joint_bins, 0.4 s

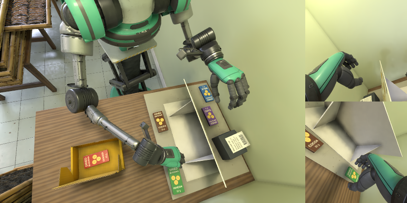R joints 46 28 -28 81 59 -74 -52, 600 -169 972, 25 -10 -96, 37 93 0, 64, tips 15 7 124, 21 86 125, 4 86 125, -13 87 121, -28 90 109. L joints 41 14 -32 125 -5 -77 31, 541 42 1223, 70 -11 -71, -70 12 -71, 42, tips 14 -19 124, 21 -75 125, 4 -75 125, -12 -76 122, -27 -78 109. Torso joints 327. Base. Camera 537 -296 1606, -28 32 -91, 55 83 12

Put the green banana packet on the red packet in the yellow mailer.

160 98 117 57 118 160 88 170 128 128 128 128 128 128 128 129 128 128 128 128 129 127 128 128 128 128 128 128 128 128 110 128 128 128 128 128 128 128 128 128 128 128 128 128 128 128 128 128 128 128
